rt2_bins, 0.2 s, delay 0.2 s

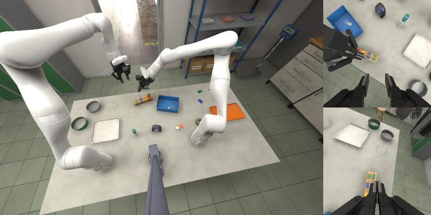R 496 5 187, 4 64 -77, 95 21 22, 1. L 504 92 290, -15 -8 -99, -49 87 0, 36. Camera -94 -17 811, 51 -13 -85, -24 -97 0

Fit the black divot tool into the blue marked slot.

0 128 129 103 123 136 125 255 128 128 128 128 128 128 147
